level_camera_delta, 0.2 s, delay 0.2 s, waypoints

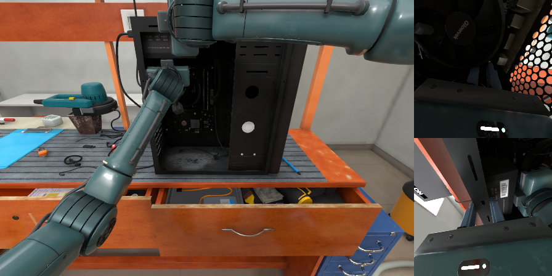R -72 -17 509, -29 0 96, 0 100 0, 30. L -118 103 639, -13 -2 99, -99 0 -13, 17. Base. Head 0 29. Camera 1360, 0 48 88, 100 0 0

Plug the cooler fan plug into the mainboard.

R501498498500500500470 L503499493499495500500 B500500500 E500499
